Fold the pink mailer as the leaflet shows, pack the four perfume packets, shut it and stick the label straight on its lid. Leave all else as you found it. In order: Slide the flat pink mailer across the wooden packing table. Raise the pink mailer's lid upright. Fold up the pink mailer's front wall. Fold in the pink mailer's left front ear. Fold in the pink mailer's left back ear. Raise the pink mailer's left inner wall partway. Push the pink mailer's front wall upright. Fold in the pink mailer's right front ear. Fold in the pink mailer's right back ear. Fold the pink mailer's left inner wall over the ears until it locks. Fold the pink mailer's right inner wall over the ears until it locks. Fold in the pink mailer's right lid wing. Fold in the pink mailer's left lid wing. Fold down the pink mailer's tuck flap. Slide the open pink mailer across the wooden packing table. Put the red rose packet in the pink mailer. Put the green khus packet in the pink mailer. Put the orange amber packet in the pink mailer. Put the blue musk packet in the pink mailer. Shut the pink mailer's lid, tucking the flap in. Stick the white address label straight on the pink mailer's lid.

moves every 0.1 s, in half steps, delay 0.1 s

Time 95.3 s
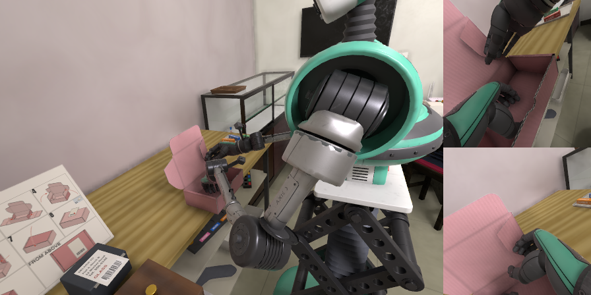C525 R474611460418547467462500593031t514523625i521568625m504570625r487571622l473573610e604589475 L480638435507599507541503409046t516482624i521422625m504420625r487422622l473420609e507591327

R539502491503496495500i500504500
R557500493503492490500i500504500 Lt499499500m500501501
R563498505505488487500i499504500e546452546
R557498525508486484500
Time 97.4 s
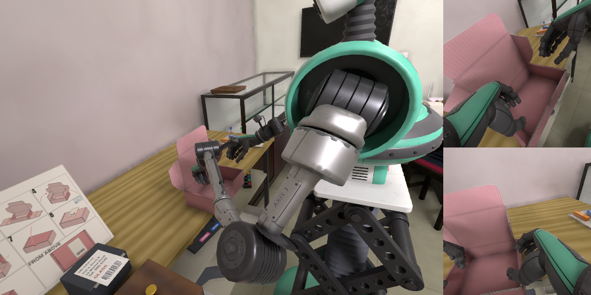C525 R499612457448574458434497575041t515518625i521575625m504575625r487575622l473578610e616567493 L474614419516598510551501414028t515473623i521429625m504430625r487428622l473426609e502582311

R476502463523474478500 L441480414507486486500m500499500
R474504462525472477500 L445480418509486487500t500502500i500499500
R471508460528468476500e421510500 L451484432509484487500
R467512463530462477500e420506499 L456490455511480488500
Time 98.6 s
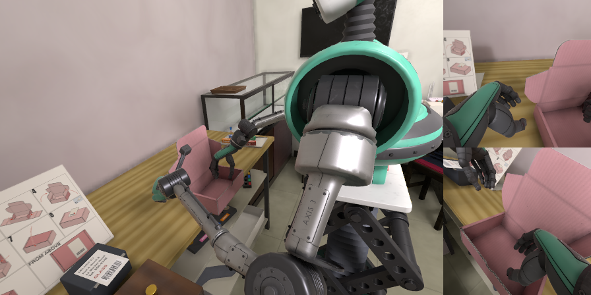C525 R487624444496599483400498508041t515518625i521575625m504575625r487575622l473578610e585570493 L445609404516575564596505471034t515477624i521429625m504429625r487428622l473426609e517587303

R488552496510472498500 L488506541521462490500
R490566497507478499500 L506504550513476493500
R496570500504488502500 L519500550506488496500
R502560501e497514489 L521498542
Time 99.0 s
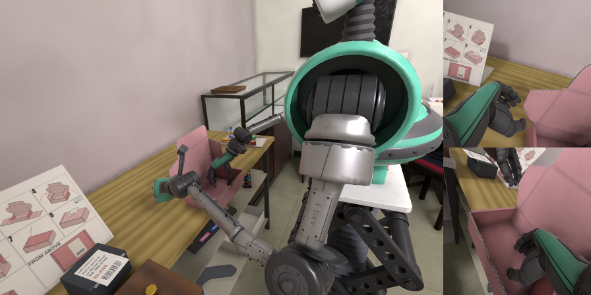C525 R484636443500599489401499490041t515518625i521575625m504575625r487575622l473578610e582572490 L443610414505565576600500494034t515477624i521429625m504429625r487428622l473426609e524596316

R503532499 L513498522
R506528501t501503500
hold
hold
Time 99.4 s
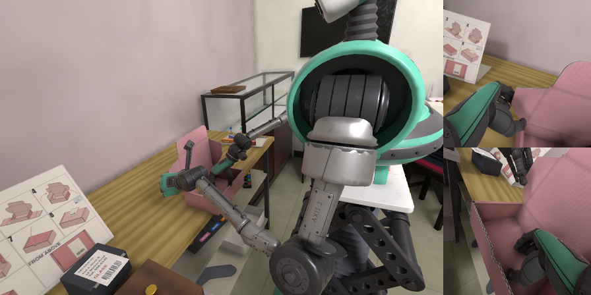C525 R484639443499599490401498489043t514517624i521575625m504575625r487575622l473578610e581572490 L445610418504564577600500495034t515477624i521429625m504429625r487428622l473426609e525597318

Rt502503500
Rm500501501
Rt502504500i500499500m500500501 L496502503
Rt502509499i500496499m500499500
R504526502498502499500t502515498i500493499m500497500
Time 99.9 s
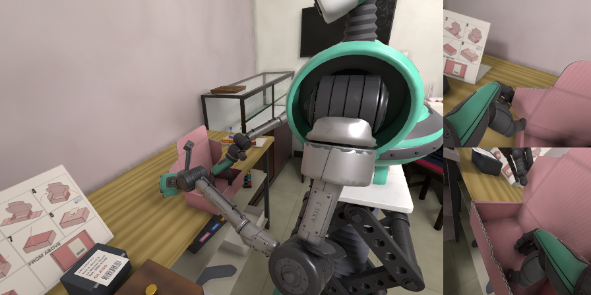C525 R484639443499600490401498489042t514517624i521573625m504575625r487575622l473578610e581572490 L445610418504564577600500495034t515477624i521429625m504429625r487428622l473426609e525597318

Rt502517498i500493499 L496502503
R504526502t502516498i500497500
Rt501509499i500501500m500498500 L497502501
Rt501502501i500504501m500499501 L512502490
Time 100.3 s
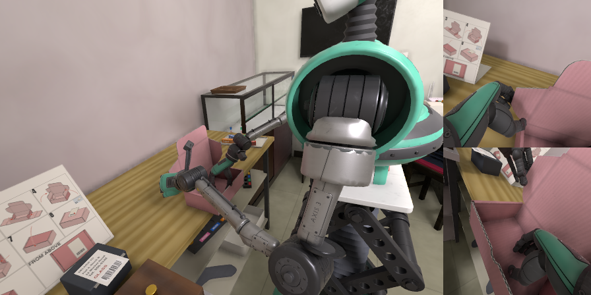C525 R484639443499599490401498489030t515526623i521568624m504574624r487575622l473578610e581572490 L445610418504564577600500495034t515477624i521429625m504429625r487428622l473426609e525597318

Rt500498501i500504501 L532500478500498500500
Rt500497501i500504500m500500501 L545500478503498499500
Rt500496501m500501501 L551502488504498500500
Rt500496501i500502500 L552502504503496499500m500504499
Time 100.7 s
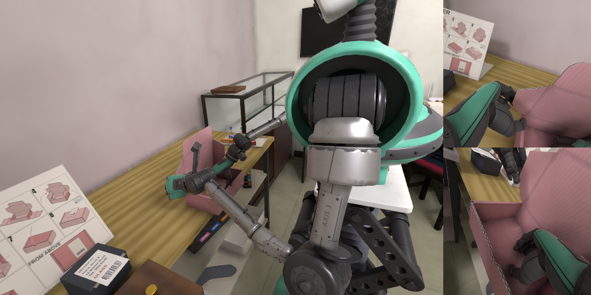C525 R484639443499599490401498489032t515525623i521573625m504573624r487575622l473578610e581572490 L454610414503563578600500496036t515477624i521428625m504425626r487428622l473426609e534598313

Rt500495501 L552500517503496499500
L546502533507494499500i500503500m500505499
L538502544512492499500i500504500
L525504551514490498500i500506500m500501500e540512545
